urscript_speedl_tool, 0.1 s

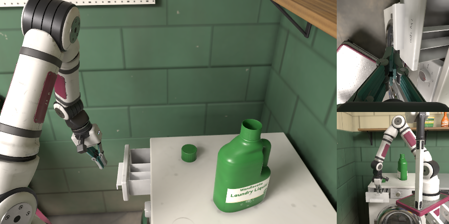R -236 709 782, 31 95 2, 95 -31 2, 0. Camera 1574, 0 54 84, 100 0 0

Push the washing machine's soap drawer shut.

speedl(in_tool([0.100, 0.040, 0.187, -0.04, -0.03, -0.14]), a=5)
rq_move(255)
